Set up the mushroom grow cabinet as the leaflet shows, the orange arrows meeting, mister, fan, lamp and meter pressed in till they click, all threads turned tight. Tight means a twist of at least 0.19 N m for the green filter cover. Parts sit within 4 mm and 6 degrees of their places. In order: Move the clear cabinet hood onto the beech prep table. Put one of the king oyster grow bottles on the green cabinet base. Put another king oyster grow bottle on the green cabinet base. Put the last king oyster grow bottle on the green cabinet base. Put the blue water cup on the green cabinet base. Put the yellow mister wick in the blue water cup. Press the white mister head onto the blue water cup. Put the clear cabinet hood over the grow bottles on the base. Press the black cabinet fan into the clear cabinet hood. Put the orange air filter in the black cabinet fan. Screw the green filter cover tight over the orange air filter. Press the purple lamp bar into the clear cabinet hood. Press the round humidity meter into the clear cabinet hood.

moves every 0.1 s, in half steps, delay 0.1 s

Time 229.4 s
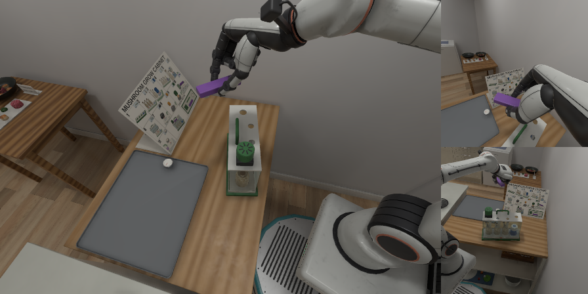C555 R498580355453588488453487587012t521542677i522588678m509564589r485561579l469560572e616537259

R551514518500472500500
R554524522500468500500
R554536522500466500500
R550548521500464498500t503517495i502487496
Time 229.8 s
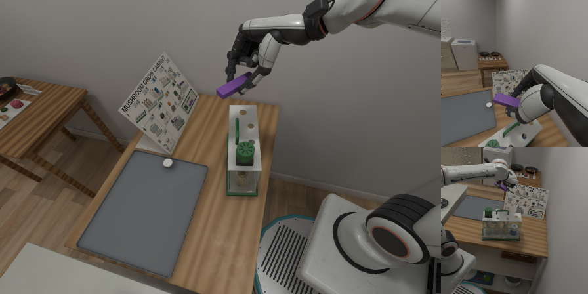C555 R509584359457588479435486574012t521542677i522588678m509564589r485561579l469560572e609536259

R543558518498462498500
R537568517498460500500
R530572513498460500500
R522576511498460498500
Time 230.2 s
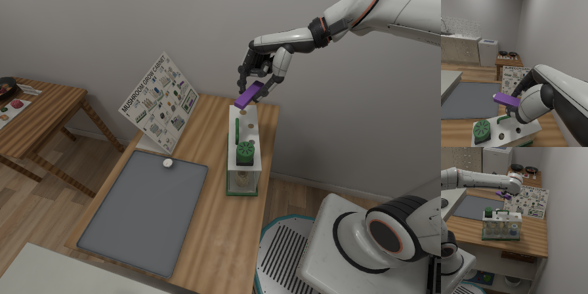C555 R518598362464587468417485553012t522543676i522589678m509564589r485561579l469560572e602534271

R515580508498460498500t501515496i502485496
R511580506498462498500
R509578505498462498500
R505578503498462498500
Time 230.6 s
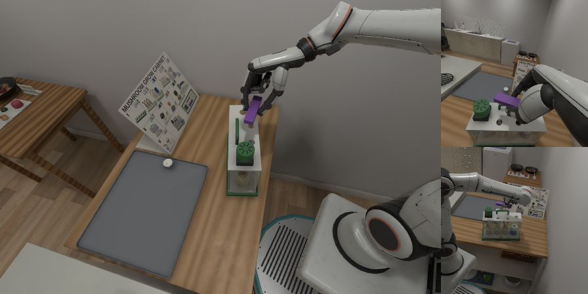C555 R521615363475587459405485527012t522543676i522589678m509564589r485561579l469560572e596535290

R502580502500464498500
R500574500500470500500
R500560500500480500500
R500534498500490500500
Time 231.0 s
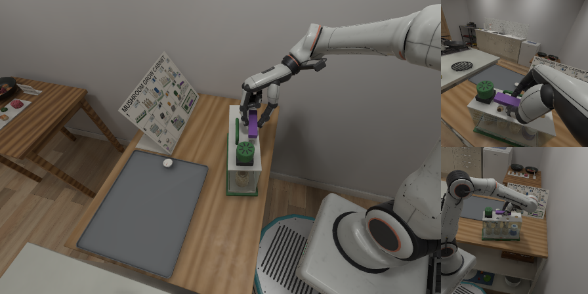C555 R522629363484587454401486506012t522543676i522589678m509564589r485561579l469560572e592538303

R502510498
R502498498
hold
hold
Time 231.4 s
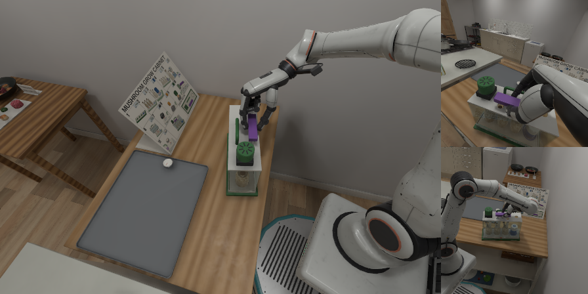C555 R522632363486588454401486504012t522543676i522589678m509564589r485561579l469560572e591540307

hold
hold
R499498496
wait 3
R502506500500498500500
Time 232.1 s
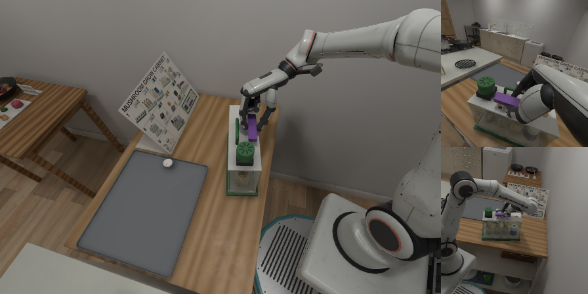C555 R522632363486588454401486504012t522543676i522589678m509564589r485561579l469560572e591539306

R504514499500498502500
R502516498502498502500
R502516498
R502514498
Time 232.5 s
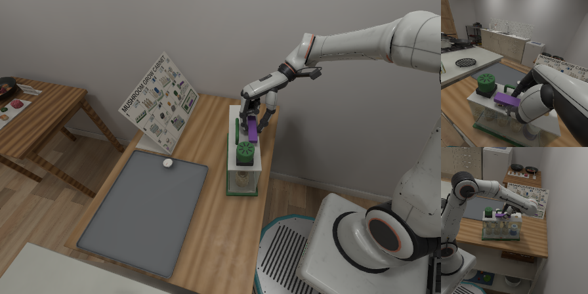C555 R522635363486588455401485502012t522543676i522589678m509564589r485561579l469560572e591540308

R502514498500500502500
R502508498
hold
hold
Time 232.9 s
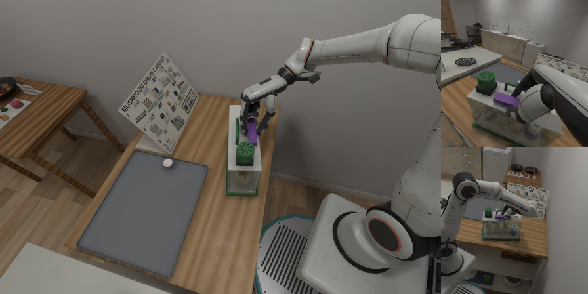C555 R522638363485588454401484502012t522543676i522589678m509564589r485561579l469560572e590540309

Rt500507498i501492498
R502500500t501500500i500499500
R504500499t500499500i500501500
R506500499t500498500i500502500
Ri500502500
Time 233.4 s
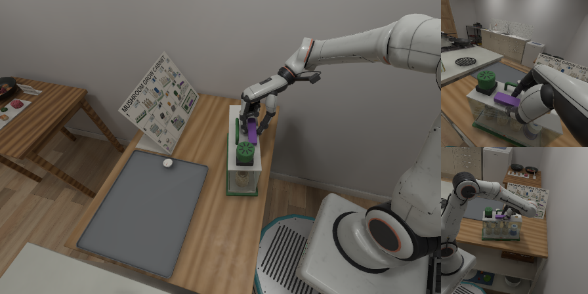C555 R522638363485588455401484502014t523542676i522592679m509564589r485561579l469560572e591540309

R504496497t500496500i500502499
R504486497t499495500i499506499m500499506r500498505l501498505
R502476498502500500500i500505499
R500478498512502496500i500503500m500498511r500497510l501497508
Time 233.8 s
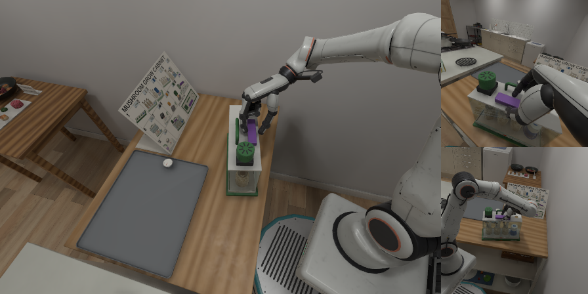C555 R523636363485588455401484502020t522538676i521596678m509563592r485560582l469558574e591540308

R499482496521502495500m500500506l500499505
R499484492527502494500i500499500m500501506r500500505l500500504
R499486492529504493500m500501505r500500503l501500502
R499486494531504493500m500500503r500500503l501500502
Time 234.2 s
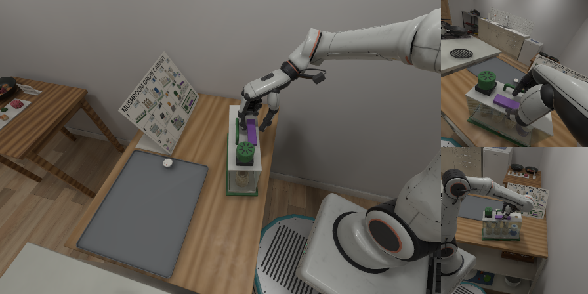C555 R523633363489595472401489502023t522536676i522598678m509563601r485558590l469557581e594536296

R499488496530504495500m500500503l501500502
R499492496518502497500m500500503r500499502l500500502
R500496498
Rl501499501
